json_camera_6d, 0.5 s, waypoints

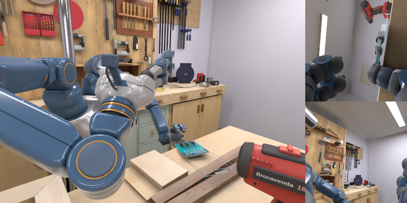R -38 -81 370, 15 -78 61, 99 7 -15, 115, tips 0 -72 116, 15 70 117, -15 71 117. L 141 168 870, 27 -25 -93, 12 97 -22, 28, tips 0 26 108, 15 -25 109, -15 -24 109. Camera 403, 2 -97 -25
{"right": {"position": [-0.038, -0.081, 0.370], "rotation": [-0.072, -0.626, -0.777, 0.986, 0.073, -0.150], "gripper": 0.115, "thumb": [0.000, -0.072, 0.116], "index": [0.015, 0.070, 0.117], "middle": [-0.015, 0.071, 0.117]}, "left": {"position": [0.141, 0.168, 0.870], "rotation": [-0.953, 0.055, -0.297, 0.125, 0.967, -0.222], "gripper": 0.028, "thumb": [0.000, 0.026, 0.108], "index": [0.015, -0.025, 0.109], "middle": [-0.015, -0.024, 0.109]}}

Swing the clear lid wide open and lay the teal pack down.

{"right": {"position": [-0.037, -0.081, 0.370], "rotation": [-0.075, -0.616, -0.784, 0.986, 0.071, -0.150], "gripper": 0.115, "thumb": [0.000, -0.072, 0.116], "index": [0.015, 0.071, 0.117], "middle": [-0.015, 0.071, 0.117]}, "left": {"position": [0.131, 0.151, 0.897], "rotation": [-0.952, 0.058, -0.300, 0.127, 0.969, -0.214], "gripper": 0.029, "thumb": [0.000, 0.027, 0.108], "index": [0.015, -0.024, 0.110], "middle": [-0.015, -0.025, 0.109]}}
